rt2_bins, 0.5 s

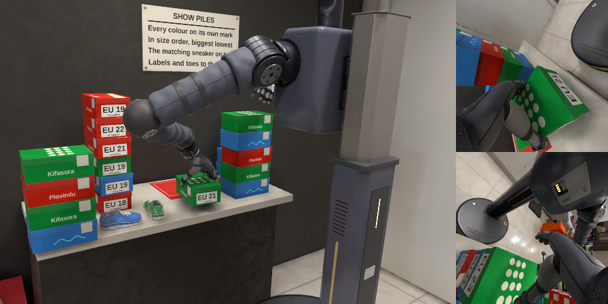R 394 -55 378, 19 32 -93, -94 33 -8, 96, tips 15 -26 115, 21 119 116, 4 119 118, -12 120 114, -28 115 94. L 429 189 77, 42 4 -91, 10 99 10, 96, tips 14 14 121, 21 -112 120, 5 -109 124, -12 -108 121, -27 -102 103. Base. Camera -664 855 508, 78 -57 -23, -58 -81 4

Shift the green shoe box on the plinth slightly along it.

0 128 128 128 128 128 128 0 128 128 128 128 128 128 128 128 128 128 128 128 128 128 128 120 132 119 127 127 159 6 128 128 128 128 128 128 128 128 128 128 128 128 128 128 128 128 128 128
